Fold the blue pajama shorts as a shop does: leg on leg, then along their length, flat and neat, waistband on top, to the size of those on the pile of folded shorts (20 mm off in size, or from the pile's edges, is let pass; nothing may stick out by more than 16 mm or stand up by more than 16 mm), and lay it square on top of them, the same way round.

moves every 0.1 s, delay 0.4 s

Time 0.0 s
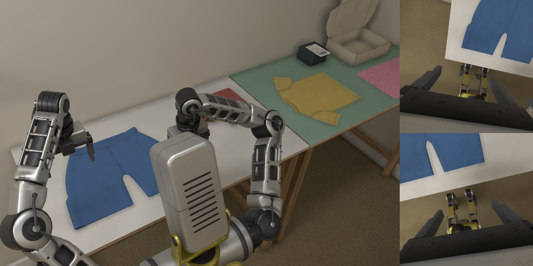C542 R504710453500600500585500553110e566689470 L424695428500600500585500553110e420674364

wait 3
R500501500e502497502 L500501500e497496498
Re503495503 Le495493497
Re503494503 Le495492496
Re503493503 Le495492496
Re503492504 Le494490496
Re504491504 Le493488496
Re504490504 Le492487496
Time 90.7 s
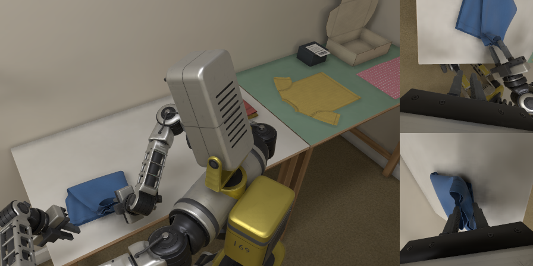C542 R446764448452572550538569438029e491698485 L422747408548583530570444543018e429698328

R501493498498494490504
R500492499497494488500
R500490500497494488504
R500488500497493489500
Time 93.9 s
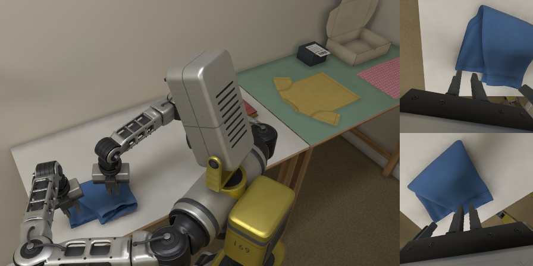C542 R443751451495600507599505510013e497692497 L414758435513599508587485546022e421698360

R500508500498490498500 L499510502498500504500
R500508501499492499500 L500509501499500502500
R500508500500492500503 L500509501
R500508500500493500503 L500508501
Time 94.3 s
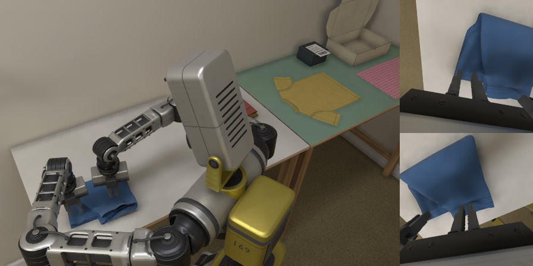C542 R442755452499600502595500531007e498695498 L412764440503600502588497547022e421698368

R501507499500494500500 L500507500
R501504499500497500497 L500505500
R500501499500499500500
L500500500500500500497
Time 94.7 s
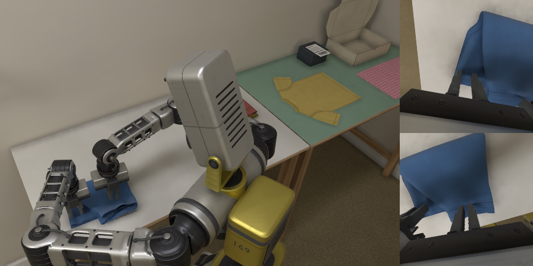C542 R442759452500600500590500543010e498697497 L412768440500600500588500547022e422699370

R500500500 L500499500500500500496
hold
L500500500500500500503
L500500500
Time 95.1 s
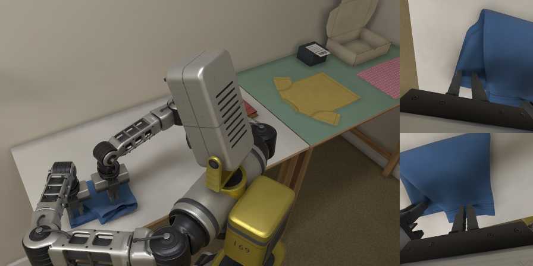C542 R443760452500600500588500547005e498698497 L412769441500600500588500547022e422700370

hold
hold
hold
L500501500
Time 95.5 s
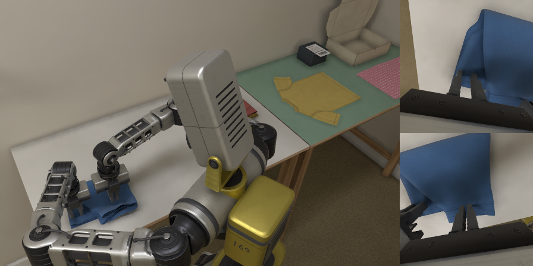C542 R443760452500600500589500546005e498698497 L412769440500600500588500547021e422700370

L500503500
L500504500
L500504500
L500504500
L500503500
L500503500
